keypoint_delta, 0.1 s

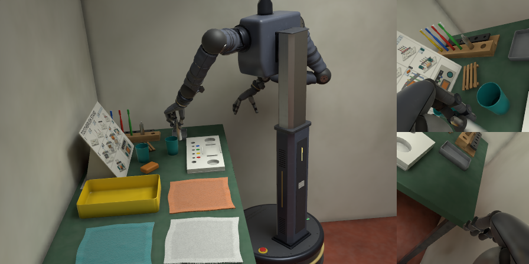R 204 823 2240, 0 100 0, -100 0 7, 96, tips 15 -12 123, 21 106 124, 4 106 125, -13 107 122, -28 104 102. L -151 727 1853, -1 100 1, 75 1 -66, 10, tips 15 -32 124, 27 -59 127, 4 -54 124, -11 -43 56, -22 -42 51. Base. Camera 906, -3 38 92, 100 7 0

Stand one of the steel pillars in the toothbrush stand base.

R500500500 L520512476490499509508499499t506465483i492524489m501511494r500500500l501501501
